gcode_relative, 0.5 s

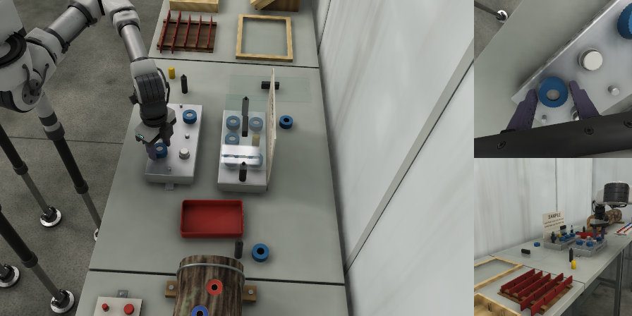R 537 112 64, -1 0 -100, 22 97 0, 50. Base. Camera 956 -529 968, -18 60 -78, 94 33 4

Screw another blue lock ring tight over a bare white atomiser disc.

G91 G1 X12.7 Y-5.1 Z21.0 A0.0 B0.0 C4.4 S54.3
